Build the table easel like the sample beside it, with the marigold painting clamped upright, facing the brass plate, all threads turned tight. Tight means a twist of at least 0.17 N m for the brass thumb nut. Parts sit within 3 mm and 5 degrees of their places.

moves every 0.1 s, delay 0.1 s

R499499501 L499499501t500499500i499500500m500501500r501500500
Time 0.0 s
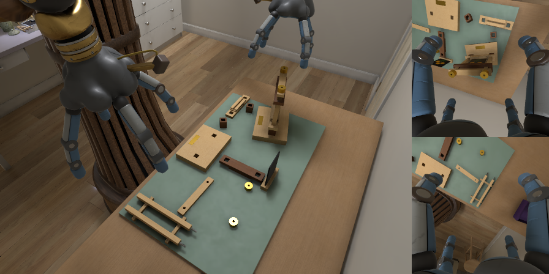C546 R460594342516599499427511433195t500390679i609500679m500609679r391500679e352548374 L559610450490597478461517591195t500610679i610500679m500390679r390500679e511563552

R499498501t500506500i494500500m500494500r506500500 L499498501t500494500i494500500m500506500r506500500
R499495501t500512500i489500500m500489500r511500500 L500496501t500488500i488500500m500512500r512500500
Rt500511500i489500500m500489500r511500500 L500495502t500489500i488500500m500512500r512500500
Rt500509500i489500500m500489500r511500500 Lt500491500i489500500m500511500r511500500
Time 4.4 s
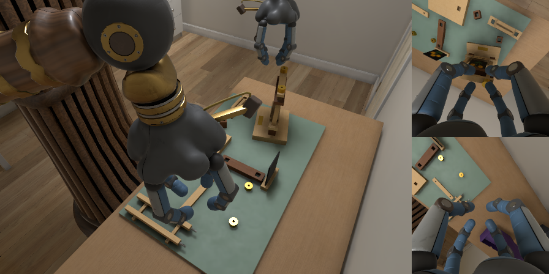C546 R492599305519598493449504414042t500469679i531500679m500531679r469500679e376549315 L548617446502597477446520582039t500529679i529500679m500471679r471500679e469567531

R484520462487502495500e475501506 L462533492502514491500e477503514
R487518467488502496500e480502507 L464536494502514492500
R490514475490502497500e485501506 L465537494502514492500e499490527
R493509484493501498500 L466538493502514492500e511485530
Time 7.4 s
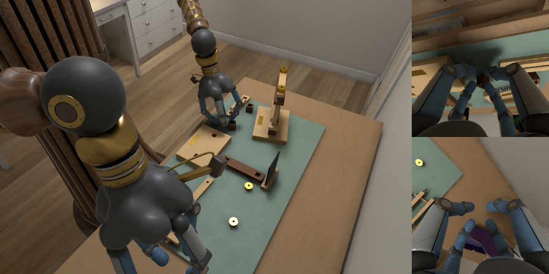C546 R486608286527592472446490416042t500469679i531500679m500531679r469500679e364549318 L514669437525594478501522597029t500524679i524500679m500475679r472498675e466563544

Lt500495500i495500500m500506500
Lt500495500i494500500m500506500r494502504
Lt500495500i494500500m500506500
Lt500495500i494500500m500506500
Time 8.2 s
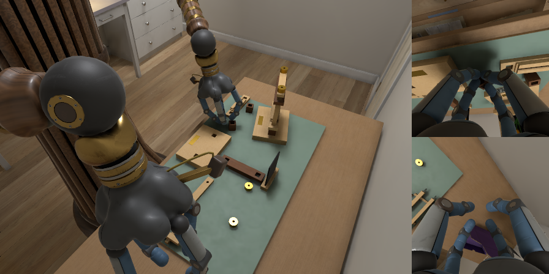C546 R486608286527592472446490416042t500469679i531500679m500531679r469500679e364549318 L513669437525594478501522597005t500512679i512500680m500487679r470498675e466563544

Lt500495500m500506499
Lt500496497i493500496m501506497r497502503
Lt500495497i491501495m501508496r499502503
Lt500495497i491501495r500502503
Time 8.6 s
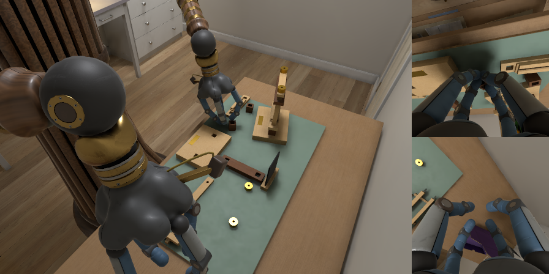C546 R486608286527592472446490416042t500469679i531500679m500531679r469500679e364549318 L513669437524594478501522597000t500510680i511499681m498490680r469498674e466563544

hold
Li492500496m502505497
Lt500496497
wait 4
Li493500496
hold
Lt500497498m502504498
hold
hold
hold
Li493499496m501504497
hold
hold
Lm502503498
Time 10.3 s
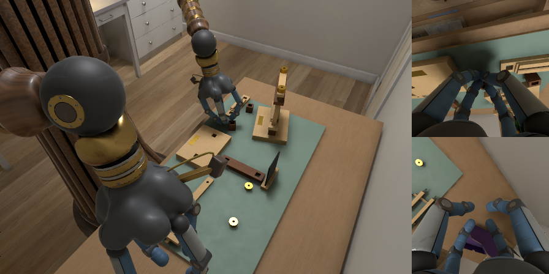C546 R486608286527592472446490416042t500469679i531500679m500531679r469500679e364549318 L513669437524594478501522597000t500510678i511498680m496492678r470498674e466563544

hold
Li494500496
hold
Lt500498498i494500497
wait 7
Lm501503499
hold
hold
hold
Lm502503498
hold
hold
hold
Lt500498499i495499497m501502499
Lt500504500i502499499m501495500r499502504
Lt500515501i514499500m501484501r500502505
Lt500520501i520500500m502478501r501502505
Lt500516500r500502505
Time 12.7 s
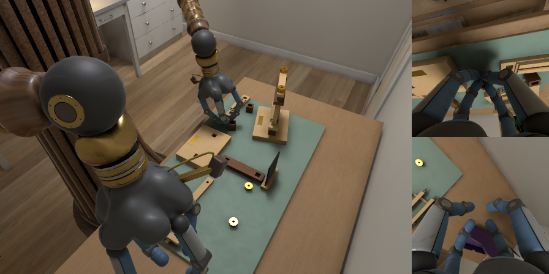C546 R486608286527592472446490416042t500469679i531500679m500531679r469500679e364549318 L514669437524594478501522597015t500519678i517497679m497485678r471498675e466563544

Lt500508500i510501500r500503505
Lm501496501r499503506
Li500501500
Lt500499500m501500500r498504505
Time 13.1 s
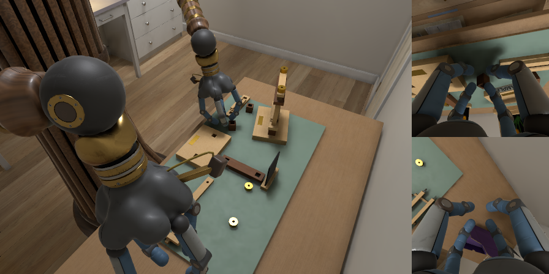C546 R486608286527592472446490416042t500469679i531500679m500531679r469500679e364549318 L514668437525594478501523597041t500531679i531498679m498470679r473498677e466563544

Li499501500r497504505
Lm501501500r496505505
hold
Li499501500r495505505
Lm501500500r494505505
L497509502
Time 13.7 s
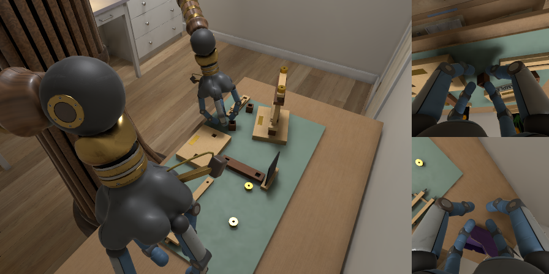C546 R486608286527592472446490416042t500469679i531500679m500531679r469500679e364549318 L514668437525594478501523597039t500530679i529500679m499471679r473499678e466563544

L496506503r493505505
L495499504
L496492505
L499485504e502497505
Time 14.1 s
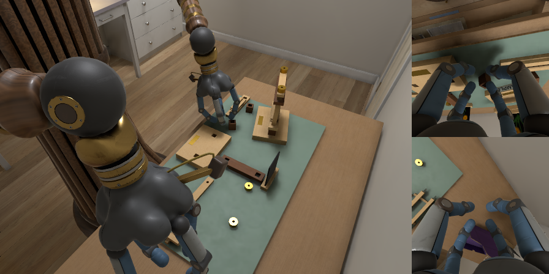C546 R486608286526592472446490416042t500469679i531500679m500531679r469500679e364549318 L512666438523595478501522598039t500530679i529500679m500471679r467504683e467562546

L502481501r502498498e502497504
L512481494500501501500r504496497e507499496
L520483489500502500500r504497497e510501489
L519488489500502500500r502498498e508502489
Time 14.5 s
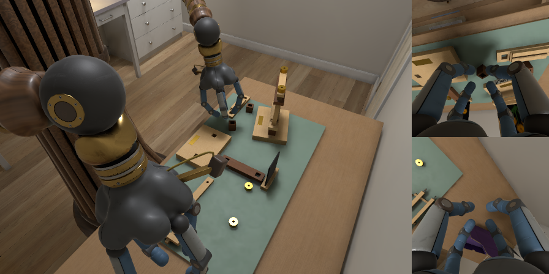C546 R486608286526592472446490416042t500469679i531500679m500531679r469500679e364549318 L517658435522595478503522598039t500530679i529500679m500471679r470501680e469562545

L513493492
hold
L500499501
hold
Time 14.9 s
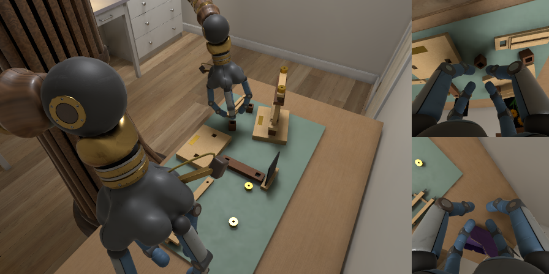C546 R486608286526592472446490416042t500469679i531500679m500531679r469500679e364549318 L521657433521595478504522598039t500530679i529500679m500471679r471500679e471562543

hold
L500505501
L501511501
L501517501
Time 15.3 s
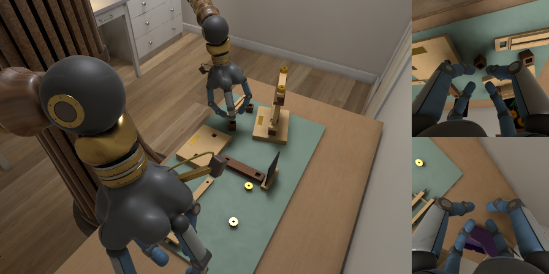C546 R486608286526592472446490416042t500469679i531500679m500531679r469500679e364549318 L521659433522595478504522598039t500530679i529500679m500471679r471500679e471563543

L501520500
L500519500
L499515500
L499512501
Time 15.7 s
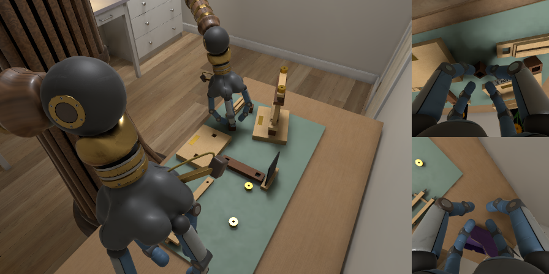C546 R486608286526592472446490416042t500469679i531500679m500531679r469500679e364549318 L521667433522595478504522598039t500530679i529500679m500471679r471500679e470564540

L499509502e497503495
L500507502e497502496
L500504501e499501497
Le500501498
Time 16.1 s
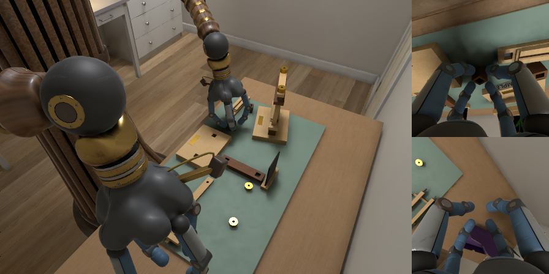C546 R486608286526592472446490416042t500469679i531500679m500531679r469500679e364549318 L521671433522595478504522598039t500530679i529500679m500471679r471500679e470565538

hold
Lt500498500i497500500m500503500r503500500
Lt500496500i494500500m500505500r505500500
Lt500496500m500505500r505500500
Lt500496501i494500500m500506500r506500500
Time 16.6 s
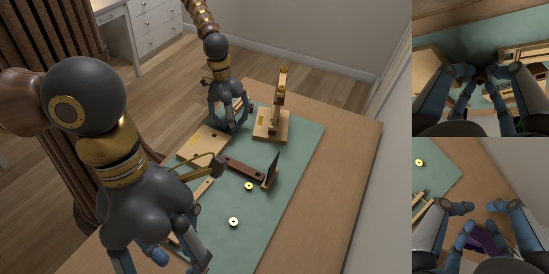C546 R486608286526592472446490416042t500469679i531500679m500531679r469500679e364549318 L521671433522595478504522598034t500527679i526500679m500474679r474500679e469565538

Lt500496501i494500500m500506500r506500500
Lt500495500i494500500m500506500r506500500
Lt500494499i499500499m500501499r501500499
Lt500498499i496500498m500503498r504500498
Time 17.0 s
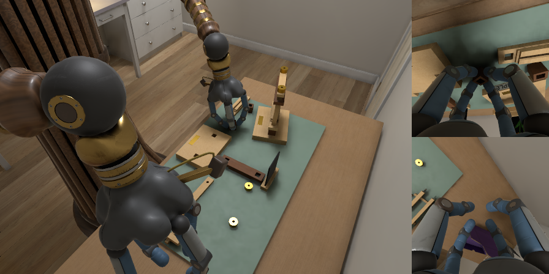C546 R486608286526592472446490416042t500469679i531500679m500531679r469500679e364549318 L521670433522595478504522598024t500522680i521500680m500478680r478500680e470565538

Lt500495497i491500495m500509495r510500495
Lt500492496i485500493m500515493r515500493
Lt500489494i482500491m500517491r518500491
Lm500516492
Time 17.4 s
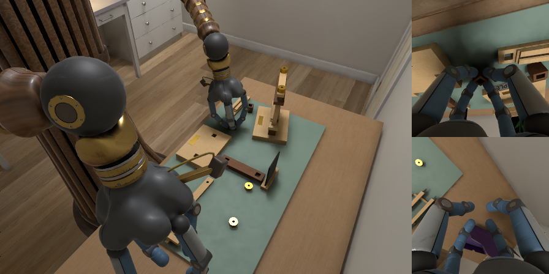C546 R486608286526592472446490416042t500469679i531500679m500531679r469500679e364549318 L521671433522595478504522598022t500521679i521500679m500480679r479500679e469565538

hold
Lt500490495r516500492
hold
L499499501
L499494501
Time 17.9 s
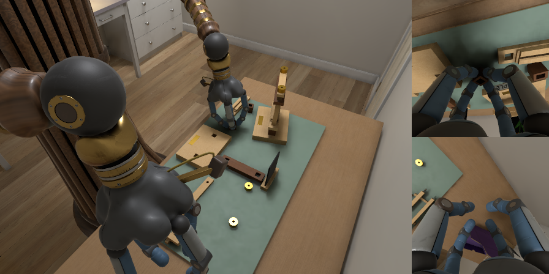C546 R486608286526592472446490416042t500469679i531500679m500531679r469500679e364549318 L521671433522595478504522598021t500521679i520500679m500480679r480500679e469565538

L499488500500501500500
L494482494500504500500
L487479487500506500500
L478481477500510500500e506500493
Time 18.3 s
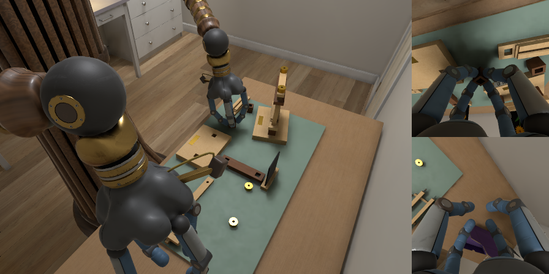C546 R486608286526592472446490416042t500469679i531500679m500531679r469500679e364549318 L519665431521595477507522597021t500521679i520500679m500480679r480500679e472563540

L471484468500515500500e507503486
R499499501 L467488464500517500500e507504481
L467492464500516500500e506505478
L467497463499516500500e504506474
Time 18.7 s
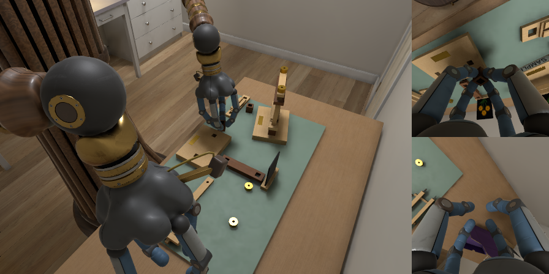C546 R486608286526592472446490416042t500469679i531500679m500531679r469500679e364549318 L507658416515595473528521593021t500521679i520500679m500480679r480500679e474565532

L466502464499516501500e502508472
L469505467499515500500e500508472
L473506472500513500500e497507474
L481504481500509500500
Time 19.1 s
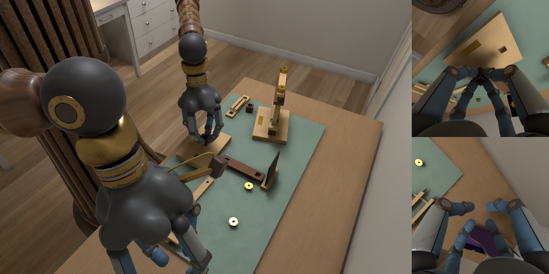C546 R486608286526592472446490416042t500469679i531500679m500531679r469500679e364549318 L493660400508595471549522584021t500521679i520500679m500480679r480500679e474568520

L488503489499506500500
L494501495
hold
hold
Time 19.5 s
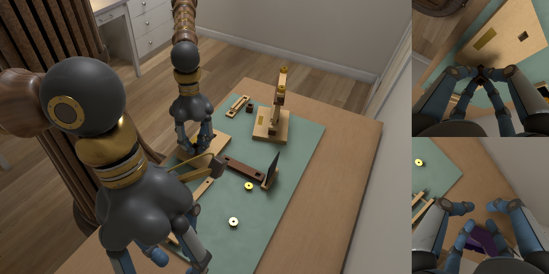C546 R486608286526592472446490416042t500469679i531500679m500531679r469500679e364549318 L488661395506595470556522580021t500521679i520500679m500480679r480500679e474569517

hold
hold
hold
L500500501501500500500
L500501501i483499491m500514493r516499492
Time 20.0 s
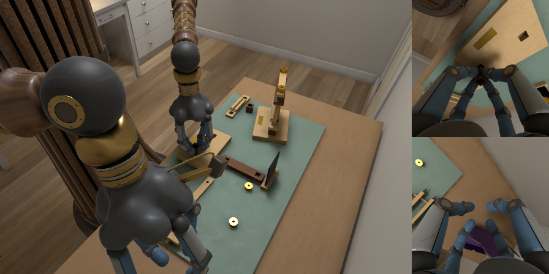C546 R486608286526592472446490416042t500469679i531500679m500531679r469500679e364549318 L489661395506595470556522580021t500521679i520500679m500480679r480500679e474569517

L500503501502501500500
L500505501503502500500
L500506500503502500500
L500506500503501500500
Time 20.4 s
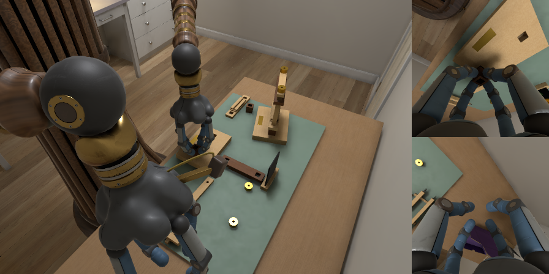C546 R486608286526592472446490416042t500469679i531500679m500531679r469500679e364549318 L489663395505596473557519580021t500521679i520500679m500480679r480500679e474570514

L500505501
L499503501501500500500t500492496i487499493m500511495r512499494
L500502502t500497499i495500498m500504498r504500498
Lt500501500i501500500m500499500r499500500
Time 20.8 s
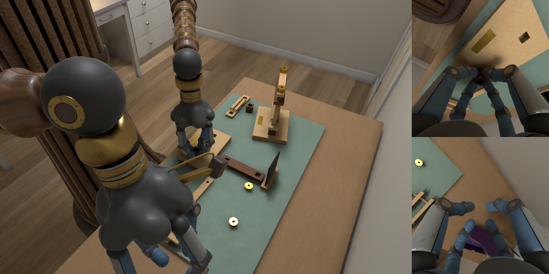C546 R486608286526592472446490416042t500469679i531500679m500531679r469500679e364549318 L489665395505597476557517580022t500521679i520500679m500480679r479500679e473570512

Lt500502500r499500500
Lt500502500i502501500m500499500r499500500
Lt500503500i502500500m500498500r498500500
Lt500505500i507500499m500494499r494500499
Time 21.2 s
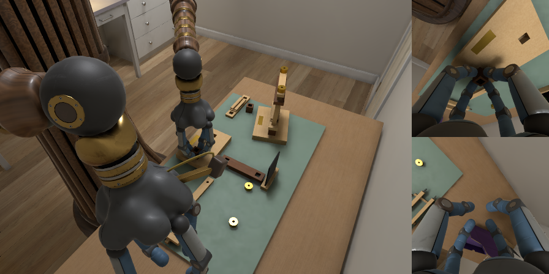C546 R486608286526592472446490416042t500469679i531500679m500531679r469500679e364549318 L489665395505597476557517580026t500523679i522500680m500477679r477500680e473570512

hold
Li504500500m500496500r496500500
hold
hold
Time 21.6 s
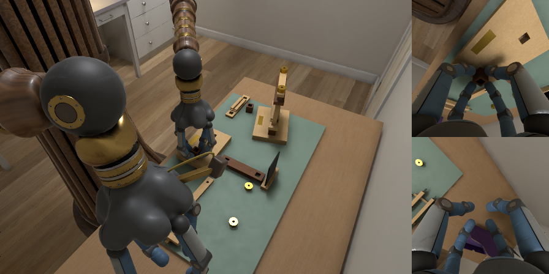C546 R486608286526592472446490416042t500469679i531500679m500531679r469500679e364549318 L489665395505597476557517580036t500528679i528500679m500472679r472500679e473570512

hold
L499496501
L499491502
L500485503
L501481504499501501500t500503500i502500500m500498500r498500500e503498506
